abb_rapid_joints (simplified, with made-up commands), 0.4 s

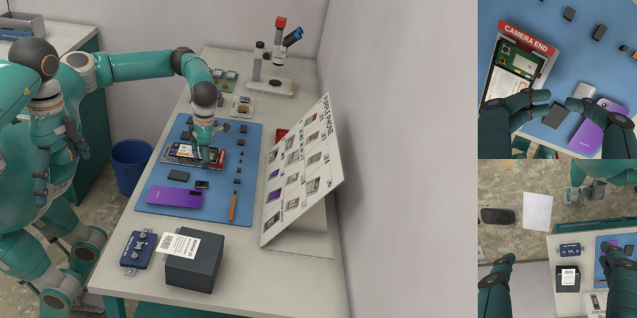R joints 142 95 -61 125 137 -112 -16, 308 -251 275, 0 0 -100, 0 100 0, 126, tips 0 -75 146, 12 74 147, -12 74 147. L joints 109 59 -64 104 -86 98 7, 502 131 56, -2 1 -100, 46 -89 -2, 19, tips 0 19 130, 12 -17 131, -12 -17 131. Torso joints 361. Base. Camera 694 -777 782, -7 79 -60, 98 15 9
T_ROB_R: MoveAbsJ [142.0,94.7,-61.1,125.1,136.5,-112.1,-15.9], v10, fine, tool0;
T_ROB_R: g_MoveTo 126.1;
T_ROB_R: Set_thumb [0.0,-74.9,145.6];
T_ROB_R: Set_index [11.5,73.6,146.7];
T_ROB_R: Set_middle [-11.5,73.6,146.7];
T_ROB_L: MoveAbsJ [108.6,59.2,-64.1,103.8,-85.7,97.6,6.6], v10, fine, tool0;
T_ROB_L: g_MoveTo 18.5;
T_ROB_L: Set_thumb [0.0,18.8,129.6];
T_ROB_L: Set_index [11.5,-16.6,130.9];
T_ROB_L: Set_middle [-11.5,-17.0,130.6];
Set_torso [360.6];
Set_base [0.0,0.0,0.0];

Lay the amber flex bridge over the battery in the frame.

T_ROB_R: MoveAbsJ [141.8,94.8,-61.2,125.2,136.4,-112.0,-16.0], v10, fine, tool0;
T_ROB_L: MoveAbsJ [111.8,50.8,-66.4,92.3,-87.3,98.0,21.1], v150, fine, tool0;
T_ROB_L: g_MoveTo 14.1;
T_ROB_L: Set_thumb [0.0,18.1,129.4];
T_ROB_L: Set_index [11.5,-13.9,130.6];
T_ROB_L: Set_middle [-11.5,-14.5,130.3];
